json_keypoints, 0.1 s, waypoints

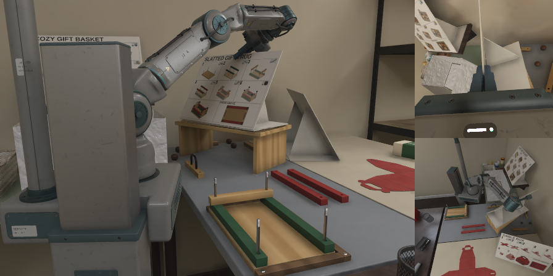R 575 -332 407, 35 73 -58, 56 -66 -49, 3. Base. Camera -739 -210 350, 98 0 -20, 0 -100 -2
{"arm": {"points": [532.1, -420.2, 476.9, 568.3, -324.9, 412.7, 581.1, -340.0, 401.5]}, "base": [0.0, 0.0, 0.000]}

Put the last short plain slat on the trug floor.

{"arm": {"points": [516.6, -415.0, 493.5, 559.6, -323.5, 428.1, 570.0, -337.6, 418.3]}, "base": [0.0, 0.0, -0.001]}
